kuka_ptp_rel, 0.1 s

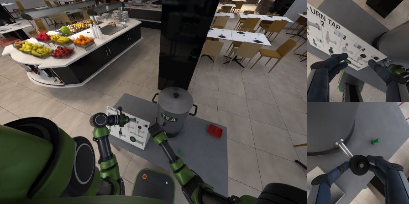R joints -45 2 99 -15 -78 170, 417 7 168, 3 -45 -89, -67 -67 32, 37, tips 0 -27 144, 12 28 146, -12 27 146. L joints 30 -14 140 57 -104 95, 408 262 340, 43 -6 -90, 26 -95 19, 47, tips 0 33 145, 12 -32 147, -12 -32 147. Torso joints 771. Base. Camera 106 17 991, 61 14 -78, 22 -98 0

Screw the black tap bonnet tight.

R: GRIP(22.1)
R: SET_thumb({thumb_x 0.0, thumb_y -7.8, thumb_z 4.9})
R: SET_index({index_x 0.0, index_y 6.4, index_z 3.0})
R: SET_middle({middle_x 0.0, middle_y 5.5, middle_z 2.6})
L: GRIP(47.5)
